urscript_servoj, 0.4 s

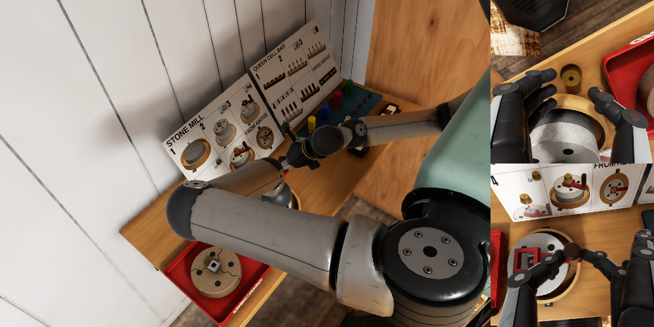R joints 21 28 -50 116 -8 -84 155, 552 -94 193, 64 -4 -77, -4 -100 1, 16, tips 0 -17 145, 23 86 142, 0 17 146, -23 78 145. L joints 83 17 -123 98 -56 -11 47, 440 82 70, 0 0 -100, 54 84 0, 41, tips 0 30 145, 23 -29 146, 0 -29 147, -23 -29 147. Torso joints 905. Base. Camera 72 479 1038, 50 -44 -74, -75 -65 -13
servoj([0.3640, 0.4969, -0.8758, 2.0275, -0.1427, -1.4666, 2.7075]) # right
rq_move(223) # right
set_thumb([0.000, -0.017, 0.145]) # right
set_index([0.023, 0.086, 0.142]) # right
set_middle([0.000, 0.017, 0.146]) # right
set_ring([-0.023, 0.078, 0.145]) # right
servoj([1.4520, 0.2963, -2.1500, 1.7036, -0.9743, -0.1950, 0.8177]) # left
rq_move(172) # left
set_thumb([0.000, 0.030, 0.145]) # left
set_index([0.023, -0.029, 0.146]) # left
set_middle([0.000, -0.029, 0.147]) # left
set_ring([-0.023, -0.029, 0.147]) # left
set_torso([0.905])
set_base([0.000, 0.000, 0.0000])

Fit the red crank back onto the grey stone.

servoj([0.3888, 0.5081, -0.9158, 2.0153, -0.1368, -1.4686, 2.7209]) # right
rq_move(253) # right
set_thumb([0.000, 0.007, 0.133]) # right
set_index([0.023, 0.089, 0.140]) # right
set_middle([0.000, -0.016, 0.128]) # right
servoj([1.4517, 0.2961, -2.1499, 1.7020, -0.9739, -0.1940, 0.8166]) # left
set_thumb([0.000, 0.031, 0.145]) # left
set_index([0.023, -0.029, 0.147]) # left
set_base([0.000, 0.000, -0.0001])
